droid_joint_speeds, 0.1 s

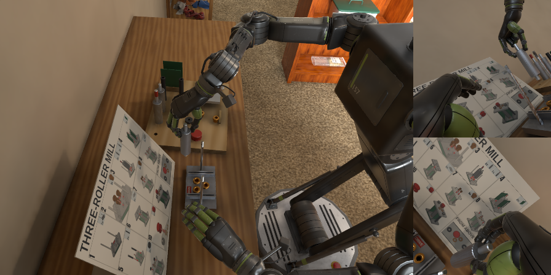R joints 83 23 -80 86 53 -75 55, 599 -46 192, 0 0 -100, 99 15 0, 23, tips 15 28 124, 24 67 126, 5 65 125, -10 43 56, -22 42 51. L joints 27 39 -26 72 139 -46 -90, 581 207 106, 44 -67 -60, -42 43 -80, 96, tips 15 12 123, 21 -106 124, 4 -106 125, -13 -107 122, -28 -104 102. Torso joints 447. Base. Camera 668 555 839, -14 -65 -74, -99 16 5

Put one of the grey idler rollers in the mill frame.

[-0.06, -0.40, -0.10, 0.14, -0.17, -0.25, 0.50, 0.92, 0.000, 0.000, 0.000, 0.000, 0.000, 0.000, 0.000, 0.000, 0.000, 0.000, 0.000, 0.000, 0.000, 0.000, 0.000, 0.00, -0.01, 0.00, -0.02, 0.00, -0.01, -0.02, 0.00, 0.000, 0.000, 0.000, 0.000, 0.000, 0.000, 0.000, 0.000, 0.000, 0.000, 0.000, 0.000, 0.000, 0.000, 0.000, 0.006, 0.000, 0.000, 0.00]
